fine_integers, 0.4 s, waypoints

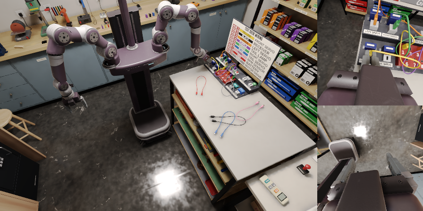R 238 -499 121, 0 0 -100, 0 -100 0, 94. L 126 598 65, 0 69 -72, 100 -1 0, 8. Base. Camera 1115 -183 978, -61 17 -78, 36 93 -8
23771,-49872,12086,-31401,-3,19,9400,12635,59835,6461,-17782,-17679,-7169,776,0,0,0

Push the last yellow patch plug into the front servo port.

23772,-49891,12075,-31397,-2,43,9400,12679,59805,6167,-17779,-17707,-7189,0,4,3,1
